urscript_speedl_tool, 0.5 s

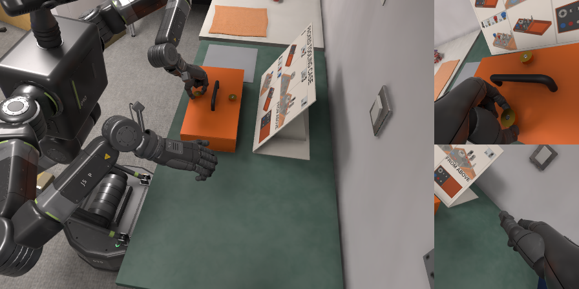R -61 670 475, 17 99 2, 98 -17 9, 0, tips 64 96 79, 23 77 104, 5 80 110, -13 75 105, -31 66 89. L -69 773 889, 0 100 0, -82 0 -57, 13, tips 16 -27 123, 16 -68 125, 6 -44 72, -10 -40 64, -21 -39 57. Base. Camera 862, 0 77 64, 100 0 0

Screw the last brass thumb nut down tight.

speedl(in_tool([0.001, 0.000, 0.000, 0.00, 0.00, 0.00]), a=5) # right
rq_move(255) # right
set_thumb([0.000, 0.000, 0.000]) # right
set_index([0.000, 0.000, 0.000]) # right
set_middle([0.000, 0.000, 0.000]) # right
set_ring([0.000, 0.000, 0.000]) # right
set_little([0.000, 0.000, 0.000]) # right
speedl(in_tool([-0.002, -0.002, 0.001, -0.01, 0.01, 1.31]), a=5) # left
rq_move(255) # left
set_thumb([-0.001, 0.010, 0.003]) # left
set_index([-0.001, -0.008, 0.003]) # left
set_middle([0.000, 0.000, -0.011]) # left
set_ring([0.000, 0.000, -0.008]) # left
set_little([0.000, -0.001, -0.006]) # left
set_base([0.000, 0.000, 0.000])
